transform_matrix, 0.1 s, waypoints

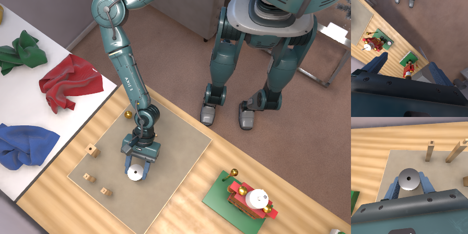R 562 -410 850, 69 -15 -71, -21 -98 0, 48. L 513 205 1315, 0 0 -100, 0 100 0, 110. Base. Camera 686 -264 1767, -34 -4 -94, -11 99 0
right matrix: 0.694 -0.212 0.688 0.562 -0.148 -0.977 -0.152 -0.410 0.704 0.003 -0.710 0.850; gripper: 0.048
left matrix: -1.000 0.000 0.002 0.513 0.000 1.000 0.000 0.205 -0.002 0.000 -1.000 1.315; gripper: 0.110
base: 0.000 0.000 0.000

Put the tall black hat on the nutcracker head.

right matrix: 0.693 -0.219 0.687 0.552 -0.154 -0.976 -0.156 -0.350 0.705 0.002 -0.710 0.896; gripper: 0.041
left matrix: -1.000 0.000 0.002 0.512 0.000 1.000 0.000 0.205 -0.002 0.000 -1.000 1.316
